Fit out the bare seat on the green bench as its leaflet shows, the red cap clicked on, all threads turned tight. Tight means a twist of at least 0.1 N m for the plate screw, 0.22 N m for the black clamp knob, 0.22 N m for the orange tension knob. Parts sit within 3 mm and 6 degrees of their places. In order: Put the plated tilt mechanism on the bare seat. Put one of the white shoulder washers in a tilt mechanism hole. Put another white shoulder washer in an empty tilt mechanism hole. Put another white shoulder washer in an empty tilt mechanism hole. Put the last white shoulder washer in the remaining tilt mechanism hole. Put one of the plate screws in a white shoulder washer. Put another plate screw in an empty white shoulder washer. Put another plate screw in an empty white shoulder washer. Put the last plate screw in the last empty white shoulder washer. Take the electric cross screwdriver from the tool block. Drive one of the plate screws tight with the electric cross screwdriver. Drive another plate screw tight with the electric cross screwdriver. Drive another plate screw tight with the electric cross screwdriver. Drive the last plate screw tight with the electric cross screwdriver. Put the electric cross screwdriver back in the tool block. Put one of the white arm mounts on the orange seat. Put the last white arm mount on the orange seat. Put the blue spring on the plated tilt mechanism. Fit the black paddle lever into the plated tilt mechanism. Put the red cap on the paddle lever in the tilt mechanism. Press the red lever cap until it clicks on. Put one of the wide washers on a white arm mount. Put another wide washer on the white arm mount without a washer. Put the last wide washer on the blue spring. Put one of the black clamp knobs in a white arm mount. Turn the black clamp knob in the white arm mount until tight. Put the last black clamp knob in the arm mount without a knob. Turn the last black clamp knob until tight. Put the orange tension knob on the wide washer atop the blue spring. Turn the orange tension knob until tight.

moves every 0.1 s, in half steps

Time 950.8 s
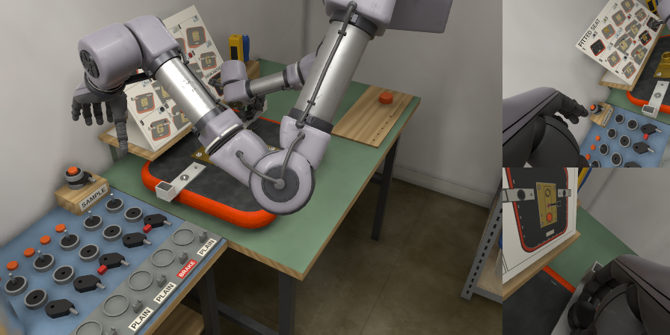C538 R491703581499600500555500583031t514523624i522569625m505569625r488542556l472539551e550627529 L430621436492600495551500414096t515512623i526395624m505394625r484394622l460398603e508612386

R502500502500614498500
R500500500500614498500
R502500500498598498500
R502500500498574498500
R502500500498544498500
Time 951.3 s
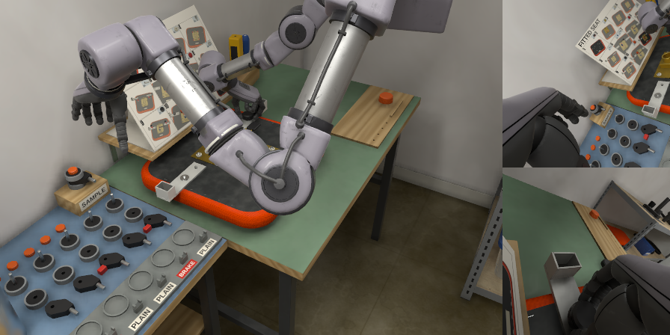C538 R491703582500600501599500513031t514523624i522569625m505569625r488542556l472539551e527615543 L430621437492600496551500414096t515512623i526395624m505394625r484394622l460398603e508612386

R502500500498518498500
hold
hold
R500500500498500500500t503521495i499490498m500491497
Rt501505499i500498499m500498499
